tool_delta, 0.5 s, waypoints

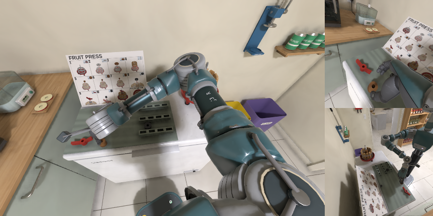R -296 505 250, -22 97 -14, -57 -1 82, 57, tips 15 11 124, 23 83 125, 6 83 126, -10 40 66, -21 39 59. Base. Camera 597, 0 77 63, 100 0 0

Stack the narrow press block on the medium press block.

R491498523500499501499t500500500i500500500r500500499l500499499 B500500500
